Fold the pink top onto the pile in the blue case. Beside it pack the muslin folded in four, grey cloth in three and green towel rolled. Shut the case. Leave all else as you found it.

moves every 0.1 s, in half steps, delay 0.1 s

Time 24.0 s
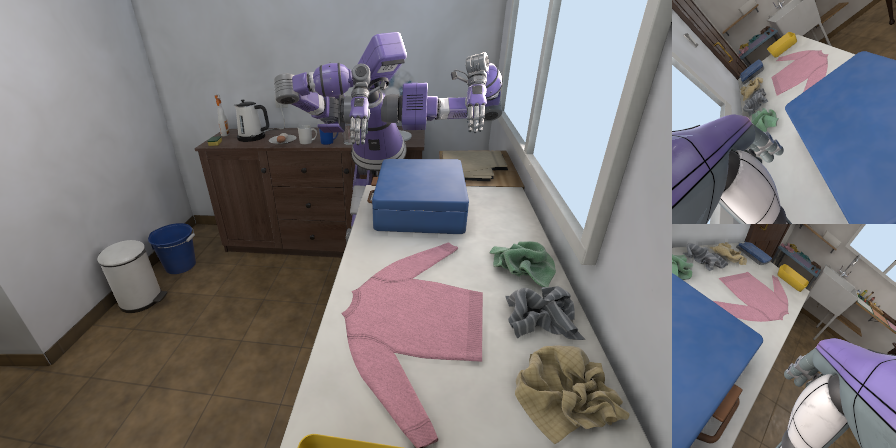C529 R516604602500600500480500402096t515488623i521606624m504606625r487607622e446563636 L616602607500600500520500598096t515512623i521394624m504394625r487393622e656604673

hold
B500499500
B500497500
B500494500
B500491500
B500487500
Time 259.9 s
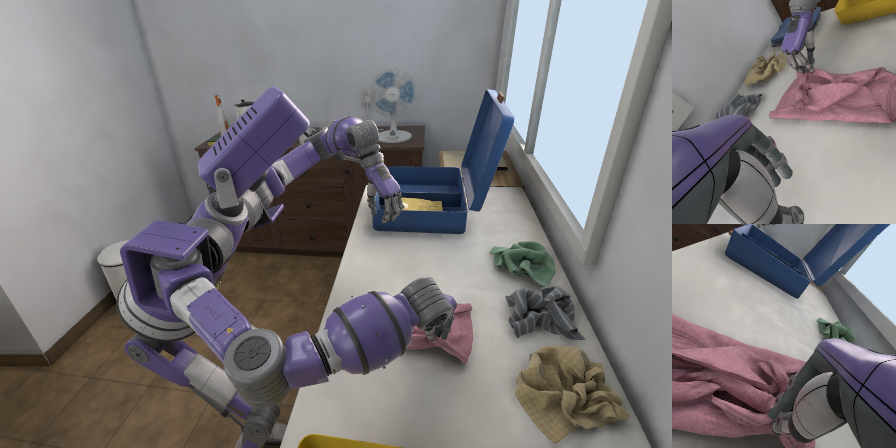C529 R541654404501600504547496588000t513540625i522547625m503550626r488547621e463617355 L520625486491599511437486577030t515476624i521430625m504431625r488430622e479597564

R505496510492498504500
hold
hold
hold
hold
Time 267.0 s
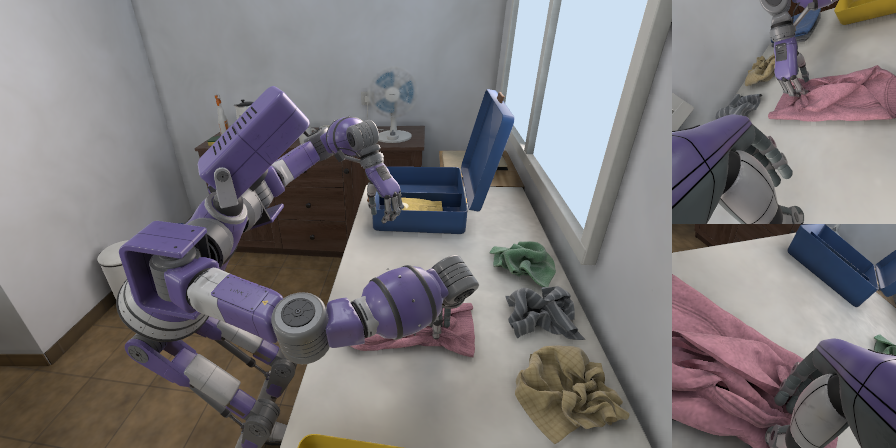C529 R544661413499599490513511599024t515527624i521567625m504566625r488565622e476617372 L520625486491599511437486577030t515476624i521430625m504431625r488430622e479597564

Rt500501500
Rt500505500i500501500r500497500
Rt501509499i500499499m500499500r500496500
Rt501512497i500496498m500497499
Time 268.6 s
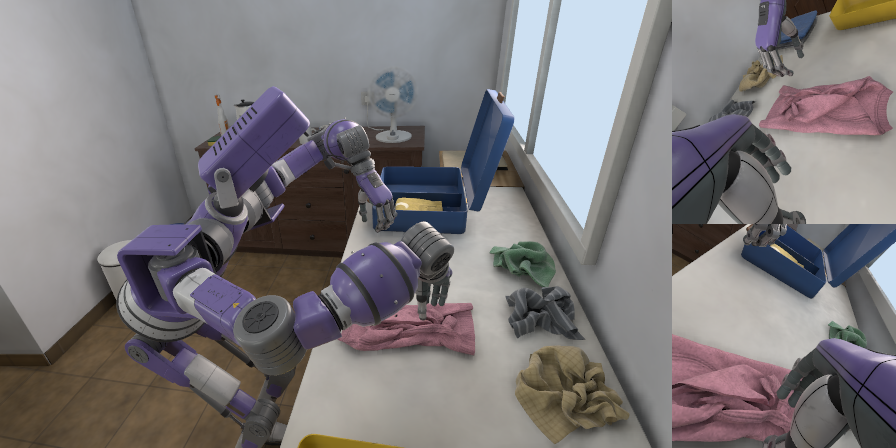C529 R534637403496600492547509588040t515519624i521574625m504574625r488575622e463605355 L513626476491599511435486575040t515481624i521426625m504426625r488425622e483594559

R433472452500530500500 L477504468
R433476458501530503500 L477502472500498500500
R434476465499530504500e431484458 L479504474
R429478472497532503500e432482464 L480504477500498500500
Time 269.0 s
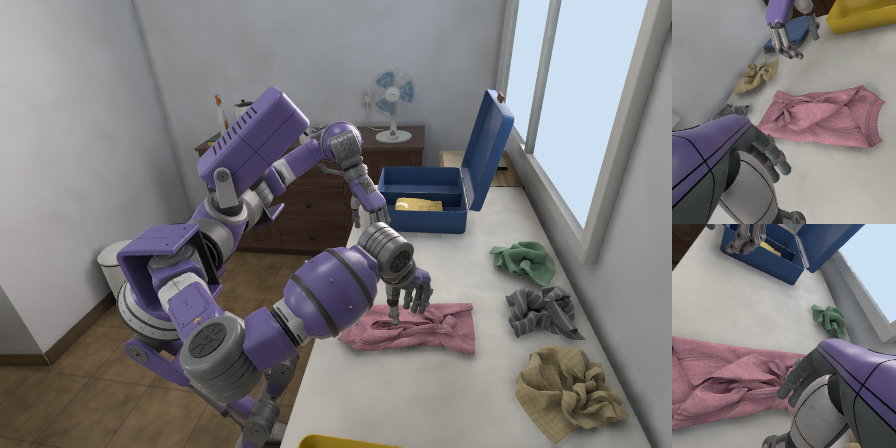C529 R519632394494600492565510575040t515519624i521574625m504574625r488575622e447603344 L508627469491599511434486574040t515481624i521426625m504426625r488425622e486592555

R426482477497532503500e432488468 L479504479
R421484477498532506500e432496470 L479504481500498500500
R428488482498528506500e436496476 L482504484
R443492488499522504500 L487502490
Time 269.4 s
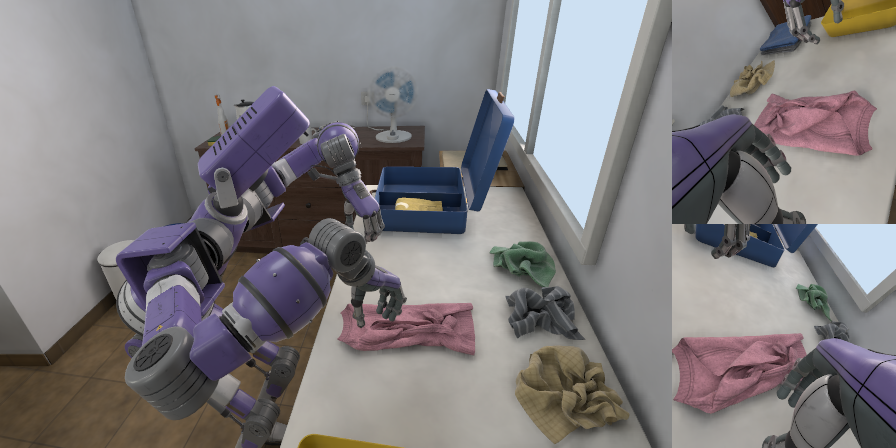C529 R504628390490599492580513558040t515519624i521574625m504574625r488575622e433601337 L504628465491599511433486573040t515481624i521426625m504426625r488425622e488590553

R460498494497514503500 L492502493
R482498497499506502500 L497500497
hold
hold
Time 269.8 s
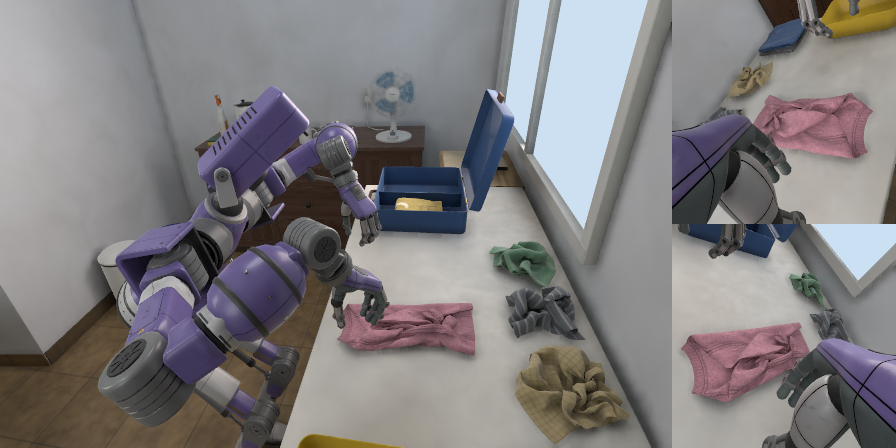C529 R498628389488599492584514553040t515519624i521574625m504574625r488575622e429601336 L503628464491599511433486573040t515481624i521426625m504426625r488425622e489590552

hold
R498508514503502499500 L495508482496496499500
R493518529506504495500 L492516460492492498500
R492528539508508494500 L490526445490490497500
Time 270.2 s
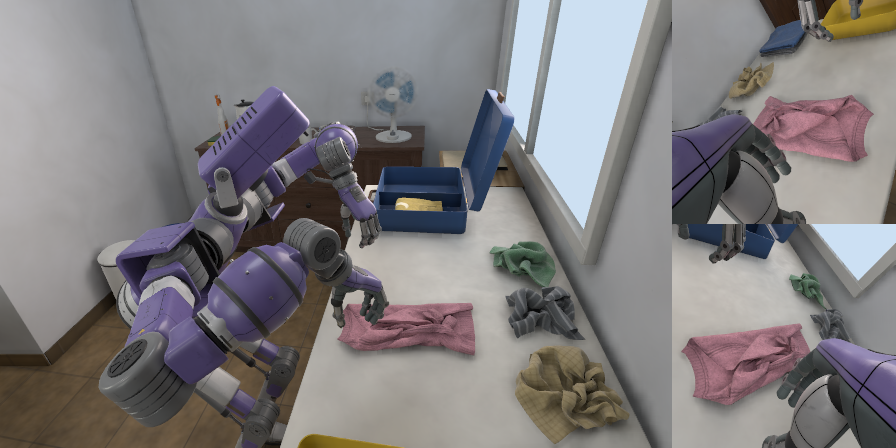C529 R498630392489599494585512552040t515519624i521574625m504574625r488575622e429602336 L502630461492599508431489571040t515481624i521426625m504426625r488425622e490590549

R490536545511510493500 L488536438489488496500
R491546548513510493500 L489546436484486497500e529506453
R493550544513510492500 L489550440485486495500
R494558540515510492500 L491558447485484495500
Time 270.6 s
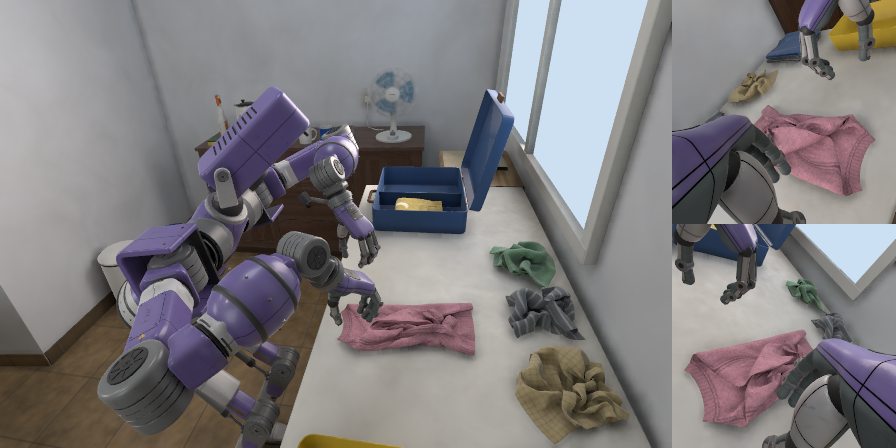C529 R496638402494600503589504546040t515519624i521574625m504574625r488575622e427605335 L500639447494600498424497565040t515481624i521426625m504426625r488425622e497591540

R497566537515510492500 L492564453485484495500
R501570532511508493500 L493568462487490496500
R504572528e506520500 L495572469492494498500e524542463
R504562520503502499500 L498562480e515538471
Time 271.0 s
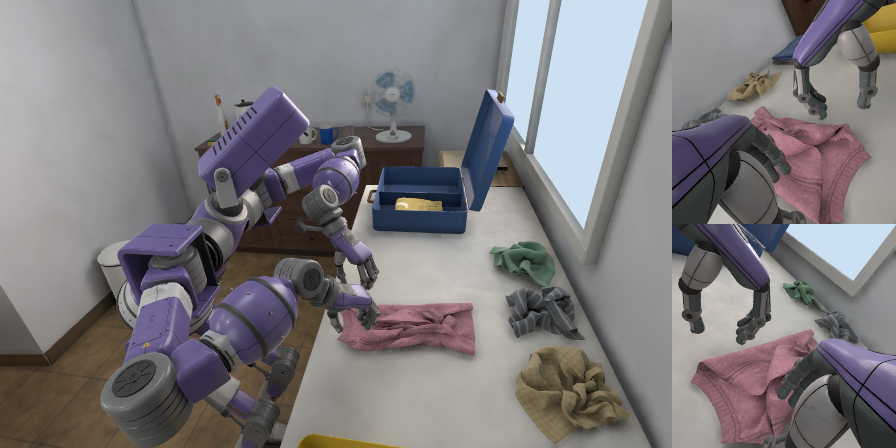C529 R496653409499599510591496541040t515519624i521574625m504574625r488575622e427611335 L498653439497599489419504559040t515481624i521426625m504426625r488425622e502599531

R503546511 L500548487e511530485
R501526504 L499526496e504516493
R499510502 L501508498
L500500500
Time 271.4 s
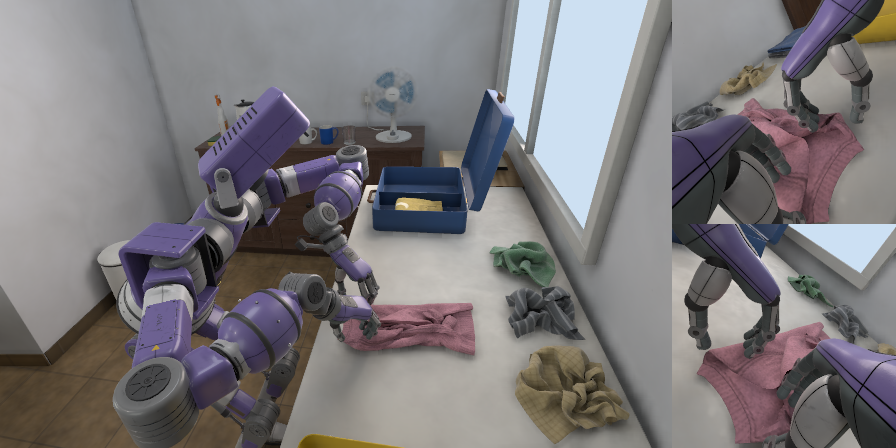C529 R497659410499599511591496541040t515519624i521574625m504574625r488575622e428613335 L498659437497599489419504559040t515481624i521426625m504426625r488425622e504603529

hold
hold
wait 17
R502508501 L500510500
R504516501 L499518502
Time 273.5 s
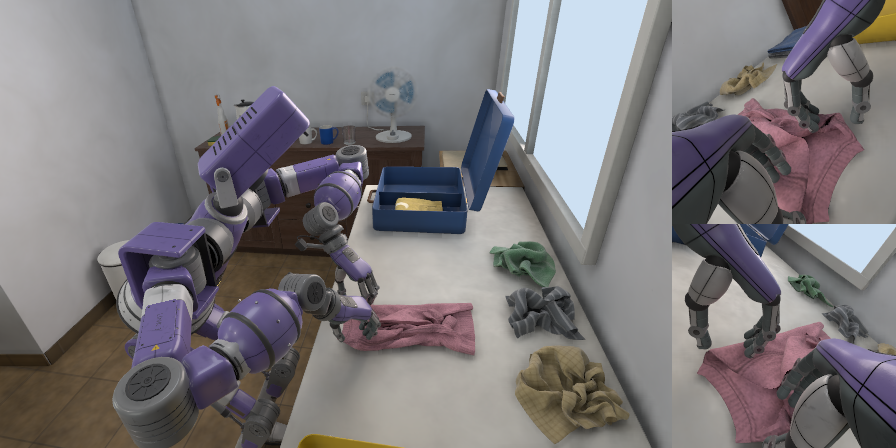C529 R497659410499599511591496541040t515519624i521574625m504574625r488575622e428613335 L498659437497599489419504559040t515481624i521426625m504426625r488425622e504603529

R506520502 L501522503498502499500
R506520502 L502520501
L500514500
hold
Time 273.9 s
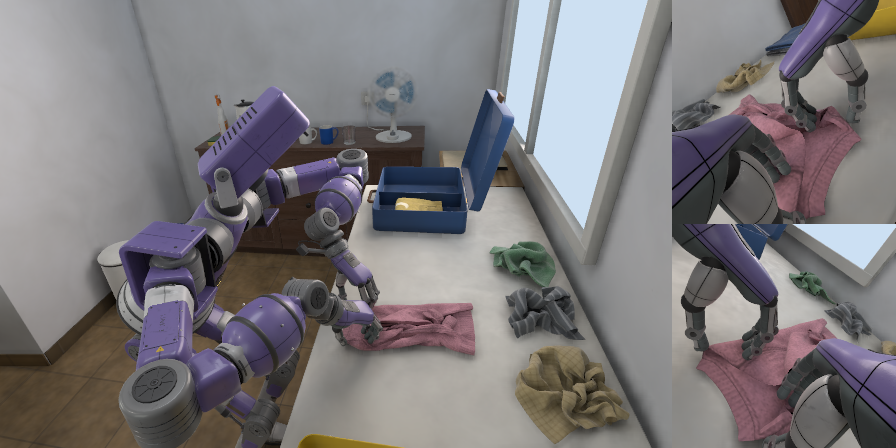C529 R498663411499599511591496541040t515519624i521574625m504574625r488575622e429615336 L499664437497599488420505559040t515481624i521426625m504426625r488425622e504607529

R500500500
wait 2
R500502500
R500504500 L500504500
R500506500m501501500 L500506500
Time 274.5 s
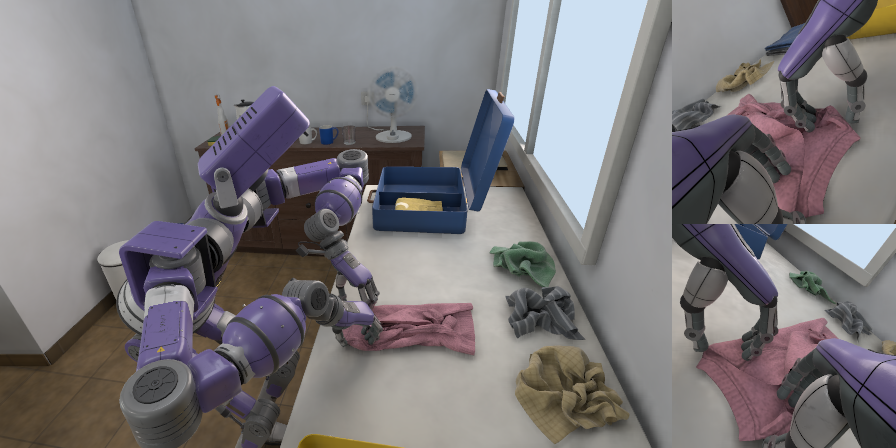C529 R498664411499599511591496541040t515519624i521574625m504574625r488575622e429615336 L498664437497599488420505559040t515481624i521426625m504426625r488425622e504607529

R500506500 L500508500
L501506498
R499506502 L501506498m500500501
R499506502500500500500
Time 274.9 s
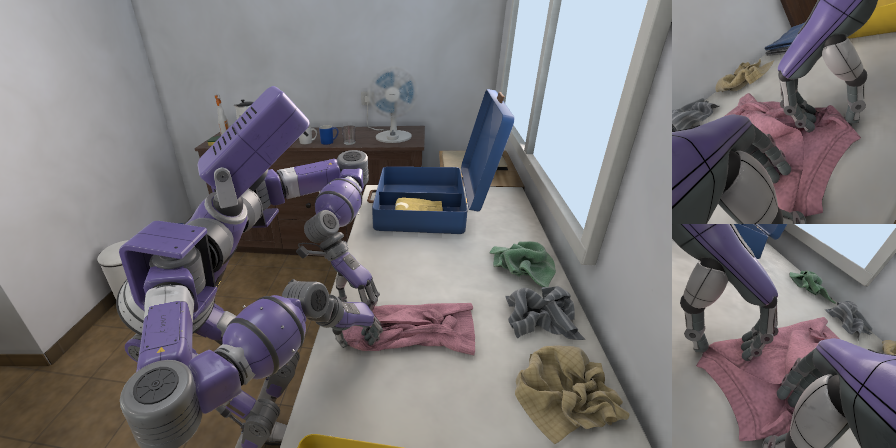C529 R498664411500599511591496541040t515519624i521574625m505574625r488575622e429615336 L499665437498599488420505559040t515481624i521426625m504426624r488425622e504607529

Rm500502501 Lm500499501
Lm500498501
R500504500m499502501
Lr500499500
Rm499502502
Rt500505500i500496500m500497501r500495500 Lt500496500i500504500m500504501r500505500
R502506501m500496501 L500506500r500505500
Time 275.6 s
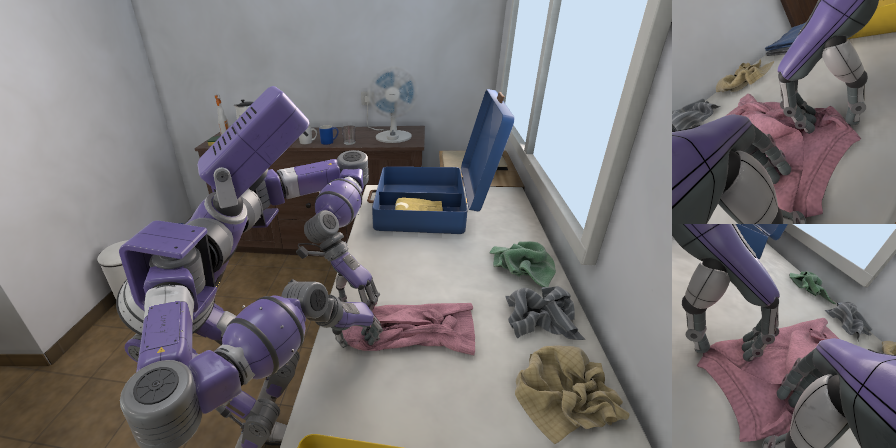C529 R498664411500599511591495541040t515519624i521574625m504573625r488574622e429615336 L499665437498599488420505559039t515480624i521426625m504427625r488425621e504608529

Rt500505500i500496500m500495500r500495500 L501508498t500496500i500504500m500504500r500505500
R502508501t500504500i500496500m500495500r500495500 L501508498t500497500i500504500m500505500r500505500
R502506501t500504500i500496500m500496500r500495500 L500506500t500497500i500504500r500505500
R502506501t500504500i500496500m500496501r500495500 L500506500t500497500i500504500m500503501r500505500
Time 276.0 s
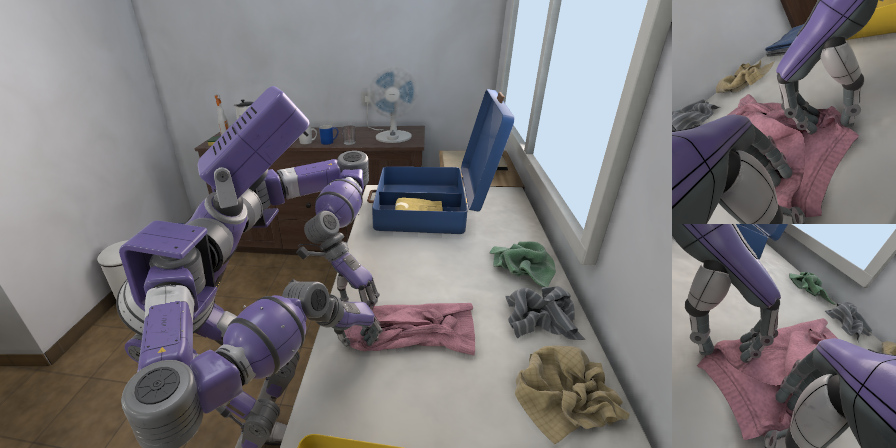C529 R499664411501599511591495541028t515525624i521568625m504568625r488568622e430615336 L499665436498599488420506559029t515476624i521431625m504432624r488432621e504608528

R502508501t500505500i500496500m500497501r500495500 L502508501t499497500i500504500m500504501r500505500
Rt500505500i500496500m500496501r500495500 L503508499t499496500i500504500r500505500
R500508500t500505500i500496500m500496501r500495500 Li500504500m500504500r500505500
R500508500t500505500i500496500m500496501r500494500 L500506500t500496500i500504500m500504501r500505500
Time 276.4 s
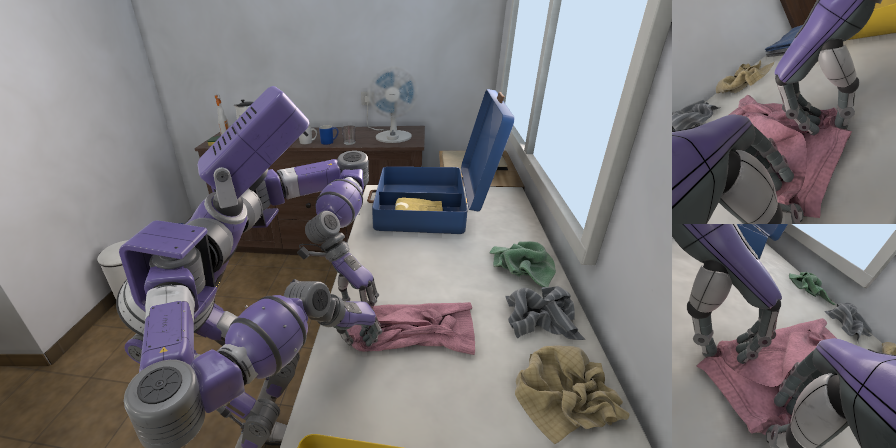C529 R499664411501599511591495541018t515531625i521563625m504563625r488562622e431615336 L500665436498599488420506559021t515472624i521436625m504437625r488437622e504608528

R502508501t500505500i500496500m500496501r500494500 L500508500t500496500i500505500r500505500
Rt500505500i500496501m500502501r500494500 L502508501t500496500i500505500m500504501r500505500
R500508500t499506499i500496500r500494500 L502508501t500495500i500505500m500504500r500506500
R500508500t499506500i500494500r500494499 L500508500t500495500i500505500m500499500r500506500
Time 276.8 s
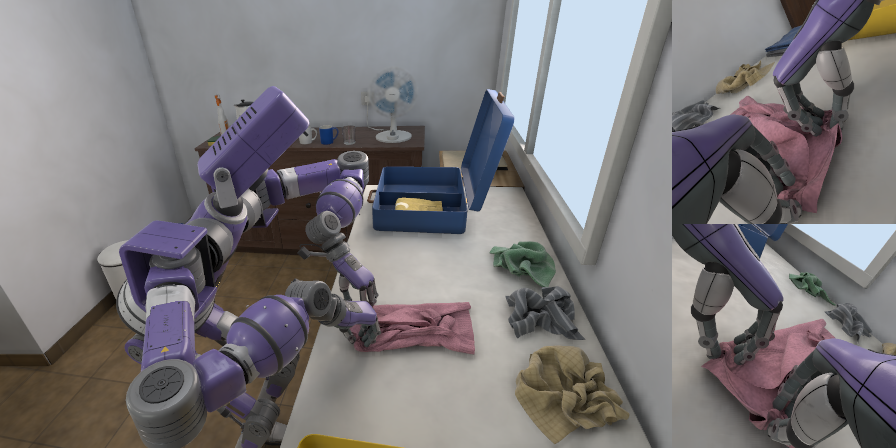C529 R499664412501599511591495541009t516536625i521559626m504560624r487555622e431615336 L500664436498599488420506559012t515469624i521441626m504441625r488442622e504608528

R502506501t499505500i500493500r500493499 L500508500t499495500i500506500r500506500
Rt499505500i500494500r500494499 Lt499494500i500506500r500506499
R500508500t499507499i500492498 Lt499494500i500507499r500507499
Rt500508499 Lt499493499i500508498
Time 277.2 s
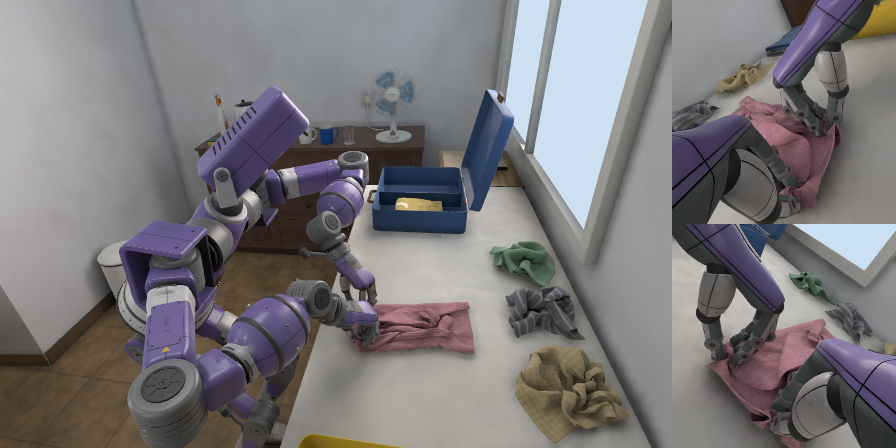C529 R500664412500599511591495541003t515539626i521553627m504560624r487549622e432615336 L500664436498599488420505559006t516464625i521445627m504441624r487449622e504608528

Rt500509497i499492498m500501501r500501500 Lt499492499i500506498m500498501
Rt502523490i498484494m500496499 Lt500489497i499507498m500500501r500498500
Rt504535481i497477489m500493497 Lt501476490i498515494m500505499
Rt505539478i496476488m500492497 Lt503464482i497523490m500509497
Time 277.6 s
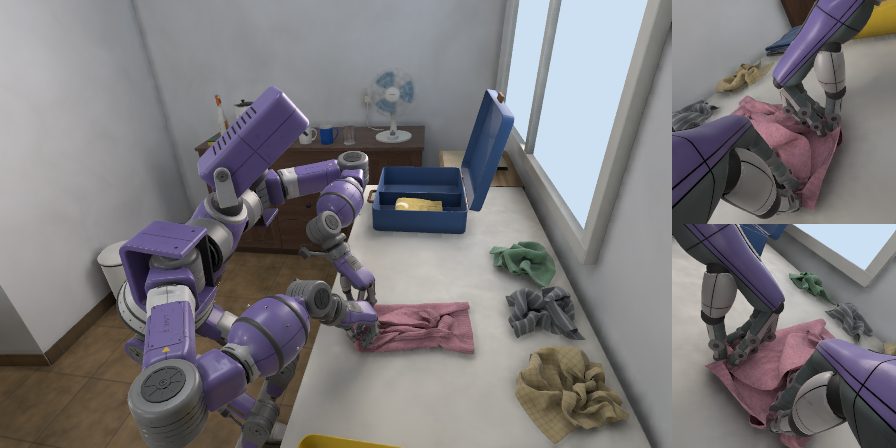C529 R500664412500599511591495541000t515540626i522551626m504559624r487549622e432615336 L500664436498599488420505559004t516462626i522447627m504440624r487453621e504608528

Rt505537480 Lt504462479i496525488m500509496
Li495526488r500501500
Lm501507497
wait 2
R509486497 L511488499
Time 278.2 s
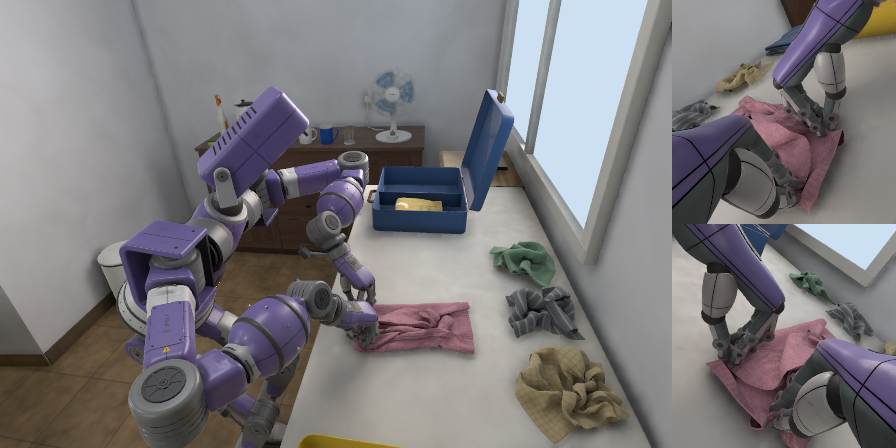C529 R500665412500599511591495541000t514543624i522552626m504557623r487549622e432616336 L500665436498599488420505559000t515458624i522447626m504444624r487452621e504608528

R520468496499498504500 L521468498503502503500
R531456495499496504500t506535480 L530456497503502503500
R532454497 L534454498503502503500t506465481
R537454495499498502500 L539454497501502503500m500508497
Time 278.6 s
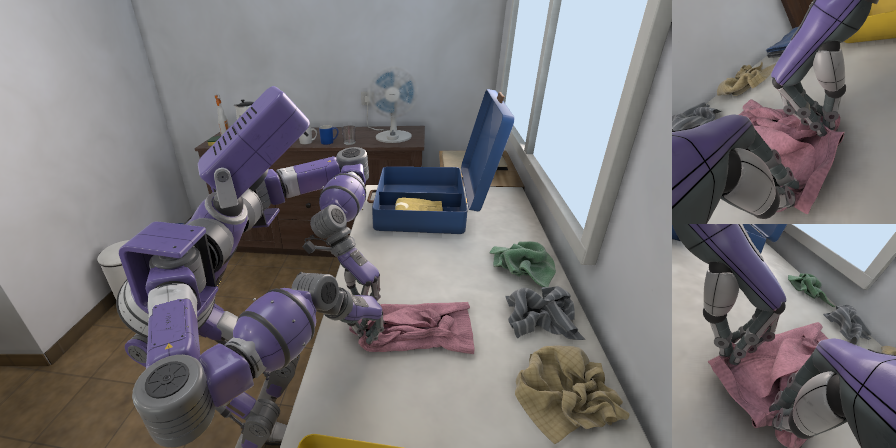C529 R504658411498599510590497543000t514544624i522552626m504556623r487550622e436612338 L504658435496599490420503560000t514457624i522447626m504444624r487452621e504603529

R541458496499498504500 L540458498501504503500e494470506
R545462495499496504500 L547462498501504503500
R545466495 L549466498m501508496
R549470492497498501500 L551470497501502503500
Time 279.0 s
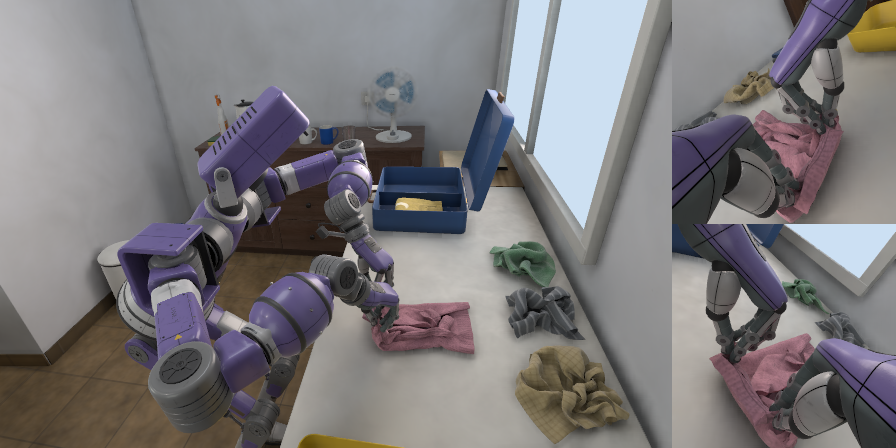C529 R512650410495599510589500545000t514544624i522552626m504556623r487550622e442609341 L513650435494599491422500562000t513457624i522447626m504444624r487452621e502598531

R552474493497498501500 L554474496503502503500
R554480494499496502500e539486523 L556480496504504501500
R555484492499496502500 L558484497
R555490492497498501500 L557490499501502503500
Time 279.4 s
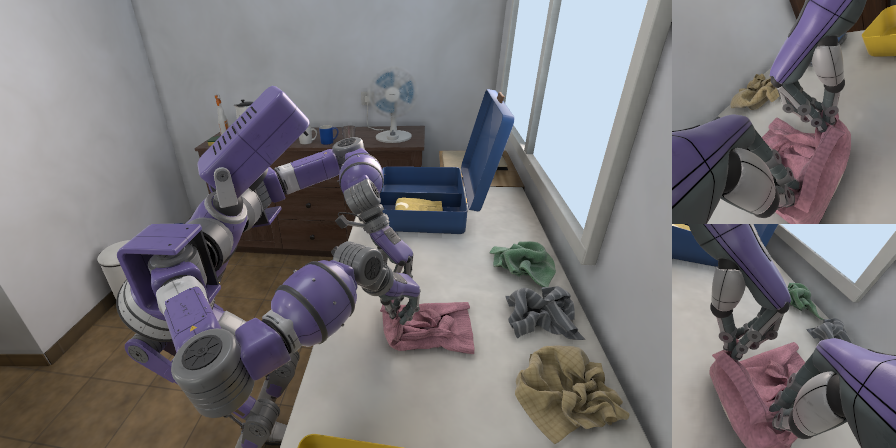C529 R523644409493599509588502547000t514544624i522552626m504556623r487550622e450607345 L525645434492599494423498564000t513457624i522447626m504444624r487452621e503597529

R554494494497498501500e522498515 L558496497501502503500t506465481e505498485
R556502494499498504500 L558502497501502503500
R554508494499498504500 L555508498502502501500
R550514493497498501500 L553514498504502501500
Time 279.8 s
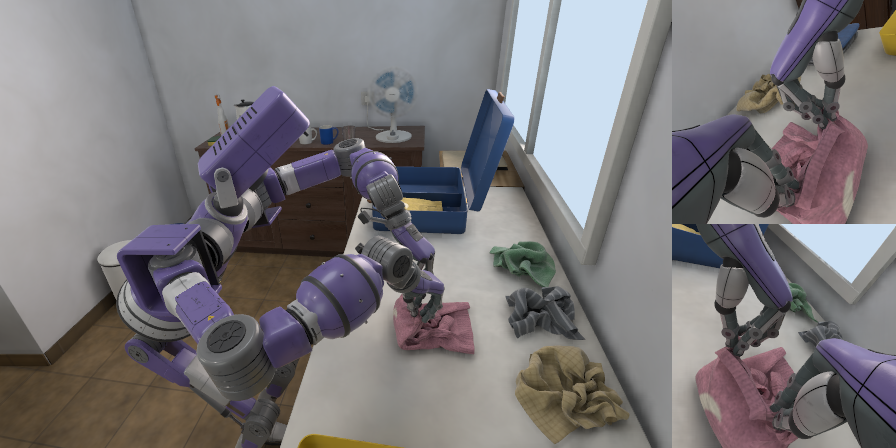C529 R535644408491599508587504548000t514544624i522552626m504557623r487550622e459607351 L536644434490599495424496565000t513457624i523447626m504443624r487452621e504598525

R546518493497496501500 L549518497503504503500
R544524493 L545522497
R542528494499498502500 L542528499502502501500
R537530495497498501500 L540532500502502501500
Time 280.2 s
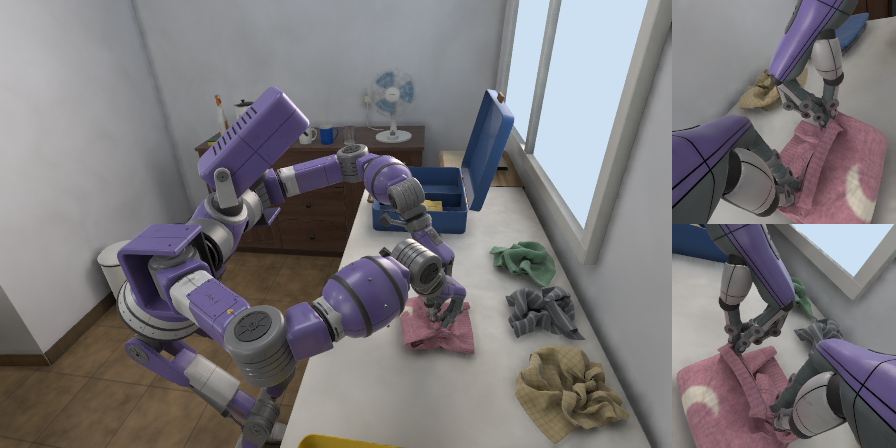C529 R544648406489599506586506550000t514544624i522552626m504557623r487550622e465609357 L546648433488599497426493566000t513457624i523447626m504443624r487452621e506601520

R535534496497498503500 L536534499501502503500
R530538497497496503500 L530536499501502503500
R524536497 L525536500502502501500e507514479
R514522496e511508512 L515524500502502501500
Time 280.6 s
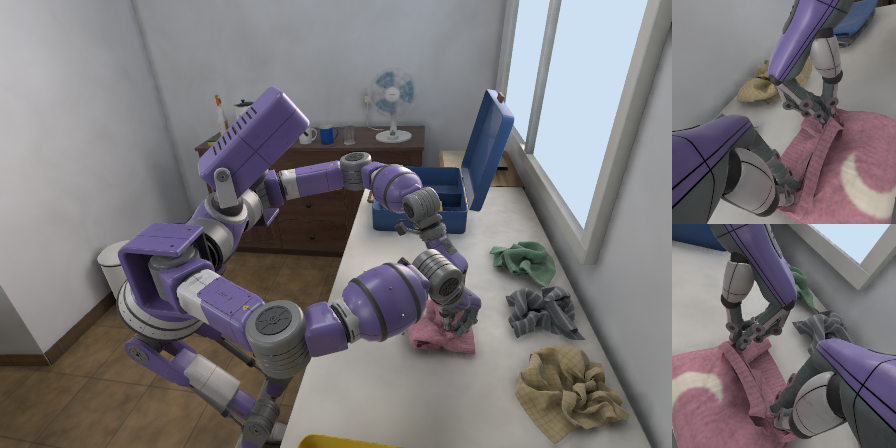C529 R551655406487599504585509552000t514544624i522552626m504557623r487550622e470613362 L553655433486599498427491567000t513456624i523447626m504443624r487452621e507606516

R505508497500500500500e501498503
hold
hold
hold
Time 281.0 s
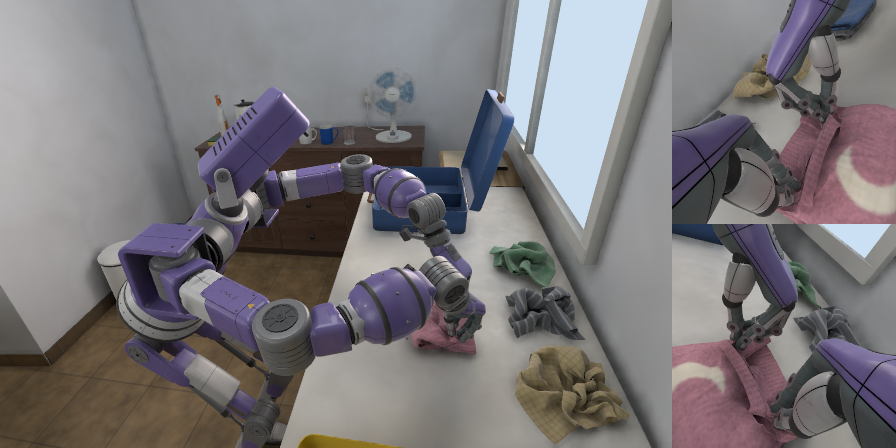C529 R552657405486599504584509553000t514544624i522552626m504557623r487550622e470612363 L554657433486599499427490568000t513456624i523447626m504443624r487452621e507606516

hold
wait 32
R503500499t506534481 L502500501t506466481
R504500499t504523488i498485493m501499499r500505500 L504500499t505477489i497516493m500503498r500495501
R507500498t502499497i499504499m500507501r500514501 L506500500t503500498i498498499m500494500r500485501
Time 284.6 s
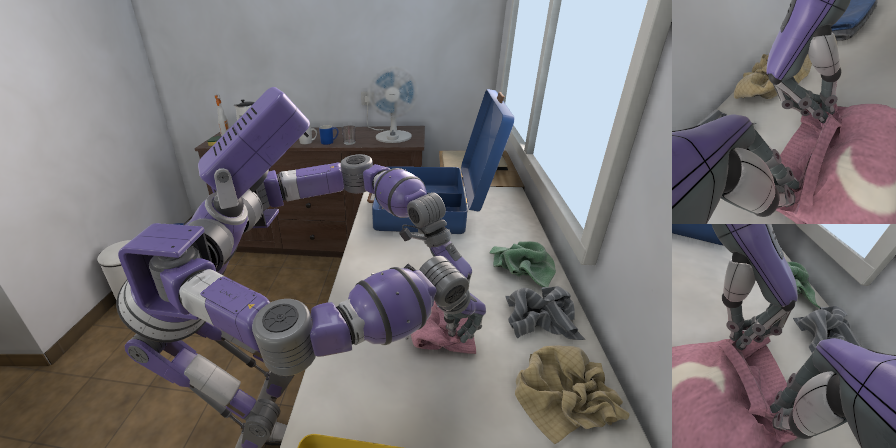C529 R553657405487599505585509553000t514544624i522552626m504557623r487551622e471612363 L555657433486599499427490568000t513456624i522447627m504443624r487451622e507606515

R509498499t501482500i499514499m500512502r500517500 L508498500t502518501i499486500m500489501r500482500
R508498500t502478501i498517500m500511502r501511499 L509498499t503521501i499484499m500489501r501488500
R508498500t501481502i499515499r501508499 L507498498t501518501i500486499r500491499
R506498500t500493501i500506500m500502501r500504500 L507498498t500507500i500495499m500498500
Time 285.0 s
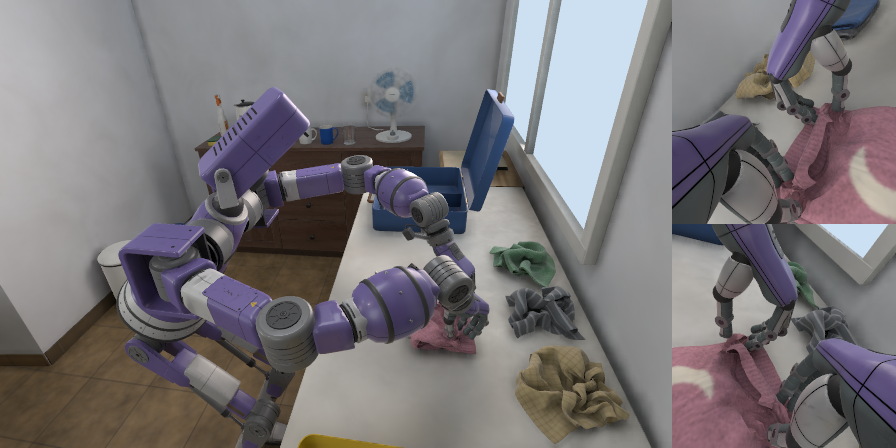C529 R554657405486599504585509553026t515527624i521567626m504569625r488566621e472612364 L556657433486599499427490568026t515473624i521433626m504431625r488434622e507606515

R506498500t500499500i500501500 L508498500t500501500r500497500
R506498500i500498500m500499500 L506500500i500501500
R506500500t500501500 L504500499i500501500
Ri500499500
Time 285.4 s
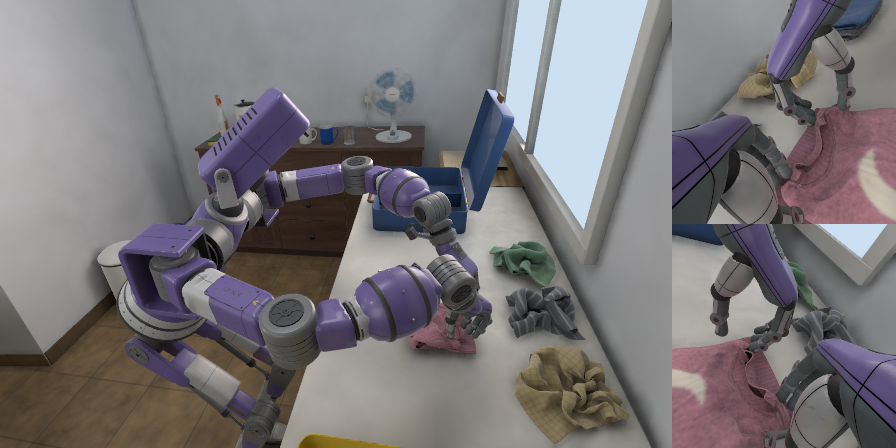C529 R555656405486599504584509553031t515524624i521570625m504569626r487569622e473612366 L558657433486599499427490568031t515476624i521430625m504431625r488430622e507606514

hold
L500500500
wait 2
R500482500t500496500i500504500m500504500r500504500 L500482500t500504500i500496500m500496500r500496500
R500464500t500495500i500505500m500505500r500505500 L500466500t500505500i500495500m500495500r500495500
R498456499501502498500 L500456500499498497500
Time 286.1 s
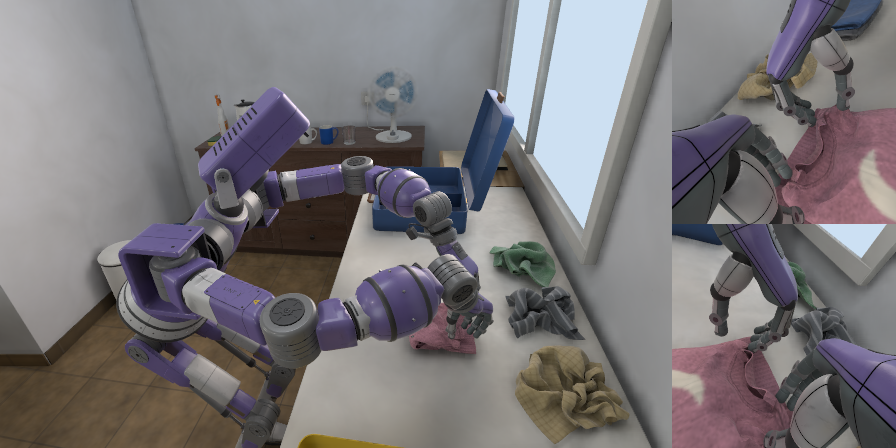C529 R556654405487599504585509553034t515522624i521571625m504571626r487572622e473611366 L558654433486599499427490568034t515478624i521428625m504428625r488428622e507605513

R498460499502504494500r500502500 L498460499498496493500
R496476499502506488500 L495476503497492489500
R492490500503508484500 L491492503494488486500
R485500502503508482500 L487498502493488483500
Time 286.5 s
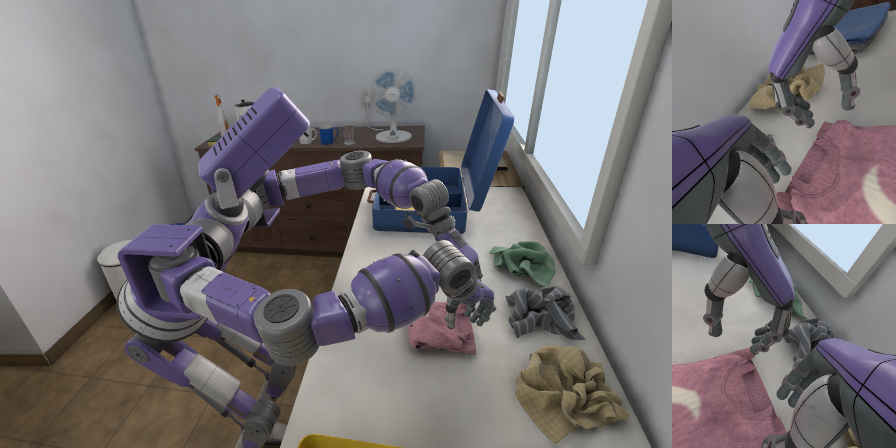C529 R555648405493600506587504550040t515519624i521574625m504574626r487575622e470609362 L558648433492600497424496565040t515481624i521426625m504426625r488425622e506602517

R480500502505510483500e463502459 L483500501493488483500e495488530
R477502501506510481500 L477500501493488483500
R475500500506510481500 L472500502493488483500
R470504501503508482500 L470502503493488483500
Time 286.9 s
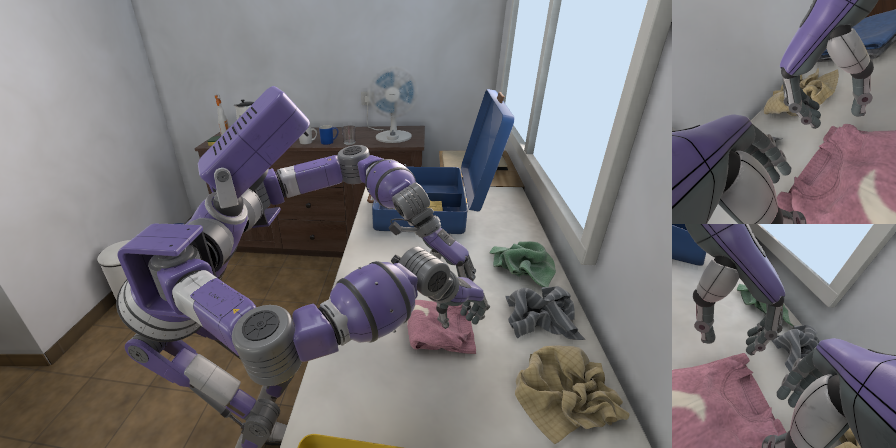C529 R553647405505600509589492544040t515519624i521574625m504574626r487575622e463610355 L555648433503600492419507559040t515481624i521426625m504426625r488425622e505600522

R468500503503508482500 L466502502493488483500
R463500503505508483500 L463502503493488483500
R461502505505510483500 L460502502493488483500
R457504503503510482500 L456502501493488483500e498502506
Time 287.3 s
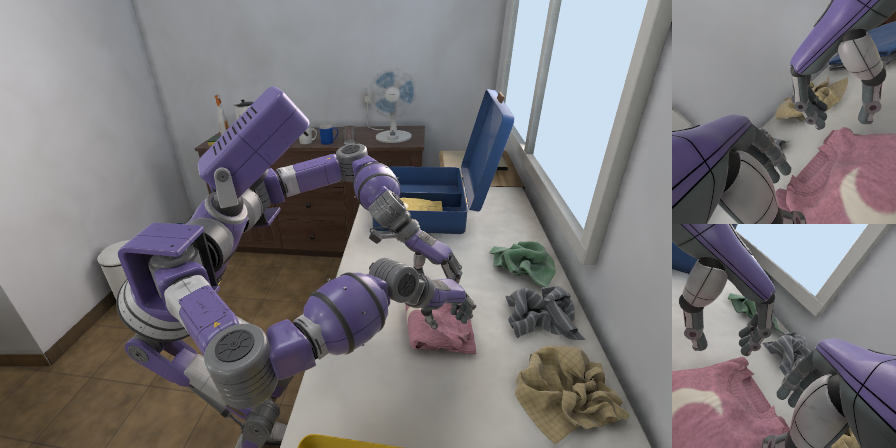C529 R545648406520597511590477537040t515519624i521574625m504574626r487575622e452613346 L547648433519597487416523550040t515481624i521426625m504426625r488425622e504602527

R455502505503510482500 L454502500495488484500
R450502505505508483500 L449502501495488484500
R450502505505508483500 L447502502493488483500
R456502505502508486500e462512482 L453502502494490486500
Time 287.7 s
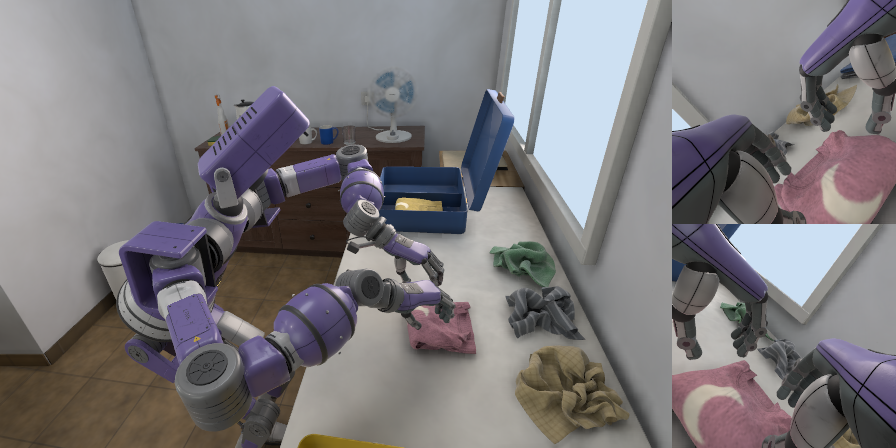C529 R537648407532594512589465531040t515519624i521574625m504574626r487575622e445615342 L539648434530594485416534542040t515481624i521426625m504426625r488425622e504603527

R465502504501506490500e471506487 L464502501497492489500
R480502502502502494500 L481502500
L494502500498498499500
hold
